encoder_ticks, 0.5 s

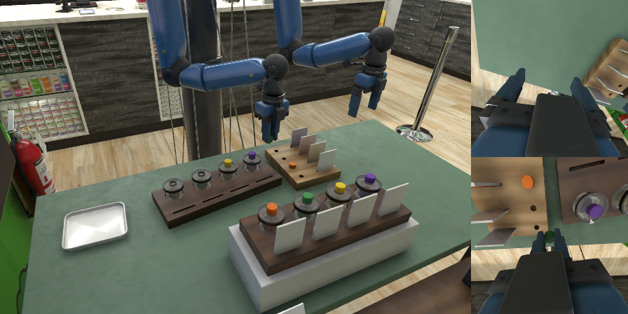R joints -35 -2 108 0 -106 39, 356 -18 957, 0 0 -100, -6 -100 0, 20. L joints 12 7 108 0 -114 -12, 455 297 1012, 0 0 -100, 0 -100 0, 94. Torso joints 830. Base. Camera 1001 -597 1466, -68 47 -56, 56 83 1
1645,2022,3277,2049,847,2494,20,2186,2125,3273,2048,747,1910,94,830,0,0,2048

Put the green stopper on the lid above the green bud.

1870,1951,3404,2047,788,2268,0,2186,2125,3273,2048,747,1910,94,830,0,0,2048
